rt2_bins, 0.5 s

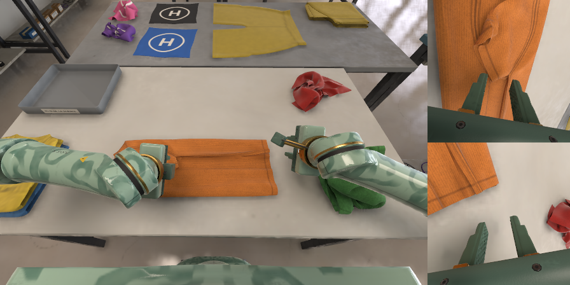R 441 -219 70, 61 -1 -79, 79 -9 61, 34. L 380 131 68, 52 -1 -85, 85 -9 52, 34. Base. Head 0 56. Camera 157 0 513, 56 0 -83, 0 -100 0

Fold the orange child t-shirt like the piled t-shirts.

0 119 130 142 142 153 98 176 144 109 145 139 155 93 184 128 128 128 128 128
